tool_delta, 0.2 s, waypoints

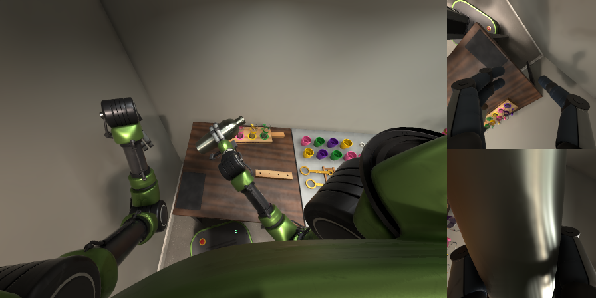R -33 597 450, -41 0 91, -40 -90 -17, 42, tips 0 -40 145, 12 19 145, -12 19 145. L -326 563 365, 0 100 0, -66 0 75, 56, tips 0 37 146, 12 -35 146, -12 -35 146. Base. Head -15 60. Camera 885, 0 87 50, 100 0 0

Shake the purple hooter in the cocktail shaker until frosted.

R450482517503493523484t500520497i500487496m500484495 L500500500500500500501t500500499i500499500m500499500
